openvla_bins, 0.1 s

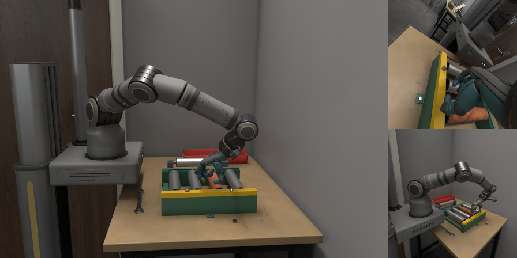R 50 170 975, -1 98 21, -91 -10 41, 14, tips 15 21 91, 14 58 92, 6 37 62. Base. Camera 465, 1 -98 -21

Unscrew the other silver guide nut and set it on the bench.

128 128 128 128 128 128 45 128 128 128 128 128 128 128 128 128 111 127 128
